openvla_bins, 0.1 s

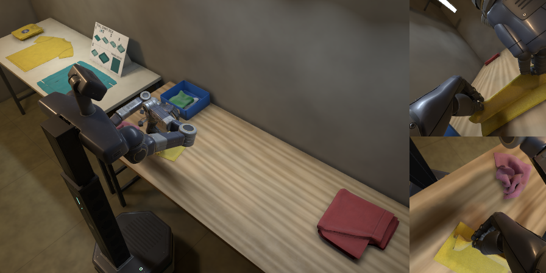R -263 21 2057, 56 76 34, -67 17 72, 0, tips 12 39 125, 21 50 125, 3 51 126, -12 47 122, -27 49 110. L -180 -85 2158, 55 76 34, -67 16 72, 0, tips 14 -40 126, 22 -55 127, 3 -51 126, -13 -47 122, -28 -49 109. Base. Camera 2305, -6 -72 -69

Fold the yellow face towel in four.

131 130 128 125 131 125 0 128 128 128 128 128 128 128 128 128 128 128 128 128 128 128 131 130 129 125 131 125 0 128 128 128 128 128 128 128 128 128 128 128 128 128 128 128 128 128 128
